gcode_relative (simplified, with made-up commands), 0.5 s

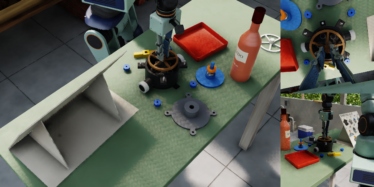R 336 -329 123, 0 -1 -100, -39 -92 1, 17. Camera 590 -1219 992, -23 60 -77, 93 36 0

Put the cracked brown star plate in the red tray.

G91 G1 X28.8 Y65.9 Z18.8 A0.3 B-0.1 C4.3 S10.5
